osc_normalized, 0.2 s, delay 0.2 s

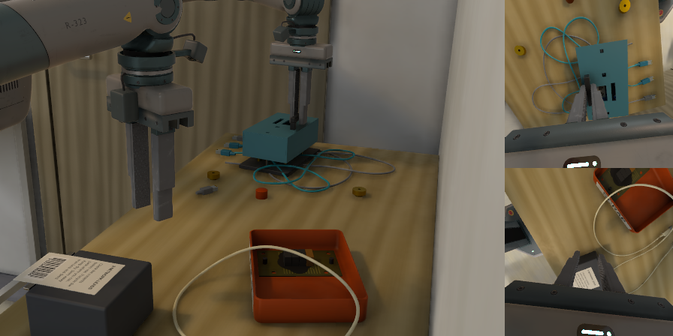R 561 -186 143, -1 0 -100, 89 -46 0, 42. L 581 438 110, 0 0 -100, -99 11 0, 10. Base. Camera 944 -843 466, -32 88 -34, 94 35 2

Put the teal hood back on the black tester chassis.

[0.000, 0.000, 0.000, 0.000, 0.000, 0.000, 0.35, 0.002, -0.004, -0.031, 0.000, 0.000, 0.000, 1.00, 0.000, 0.000, 0.000]
